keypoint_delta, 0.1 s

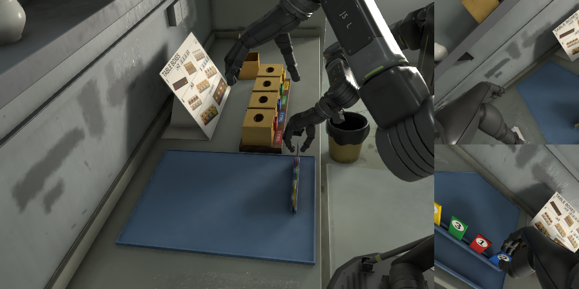R 185 715 1016, -11 99 2, -98 -11 18, 16, tips 15 31 125, 23 62 125, 6 62 126, -10 41 66, -21 39 60. L 61 320 703, 0 100 0, 97 0 -23, 96, tips 15 12 123, 21 -106 124, 4 -106 125, -13 -107 122, -28 -104 102. Base. Camera 793, -5 56 83, 100 9 0

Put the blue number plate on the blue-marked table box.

R500500500495499501505500500t500504500i500498501m500496500l500500500 L500500500500500501500500501 B500500500
